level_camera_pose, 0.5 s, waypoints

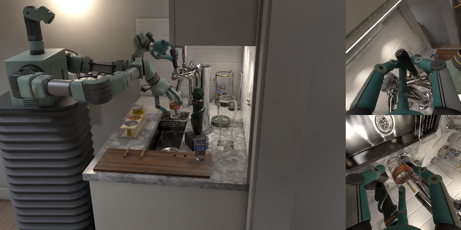R -12 505 1439, 50 79 35, 63 -61 48, 67, tips 0 -53 147, 32 15 153, -33 14 153. L 1 293 1455, 67 16 -72, -74 15 -66, 14, tips 0 26 147, 5 -7 146, -8 -6 144. Base. Camera 678, -1 37 93, 100 2 0
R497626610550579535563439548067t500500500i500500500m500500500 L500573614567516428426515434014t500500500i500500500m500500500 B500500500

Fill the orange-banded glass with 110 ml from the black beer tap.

R497626610550579535563439548052i486498498m513497498 L500573613568516428426517434000t500480491i490520488m503511495
